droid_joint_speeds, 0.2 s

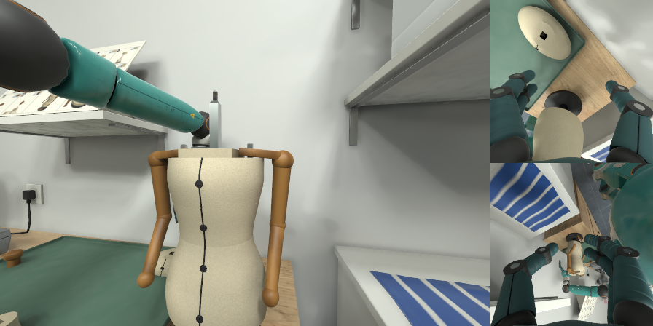R joints 145 137 -95 129 -46 100 66, 210 -350 1196, 24 45 -86, -87 50 2, 39, tips 0 -29 145, 12 27 147, -12 27 147. L joints 100 39 -97 48 -69 80 -27, 615 208 968, 0 1 -100, 61 -79 0, 107, tips 0 63 146, 12 -62 147, -12 -62 147. Torso joints 487. Base. Head 10 2. Camera 198 16 1115, 98 18 -3, 18 -98 0

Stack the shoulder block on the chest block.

[0.00, 0.00, 0.01, 0.00, 0.00, 0.00, 0.00, 0.69, 0.000, 0.000, 0.000, 0.000, 0.000, 0.000, 0.000, 0.000, 0.000, -0.19, 0.07, -0.31, -0.12, 0.20, -0.29, 0.97, 0.15, 0.000, 0.000, 0.000, 0.000, 0.000, 0.000, 0.000, 0.000, 0.000, -0.001, 0.000, 0.000, 0.00, 0.00, 0.00]
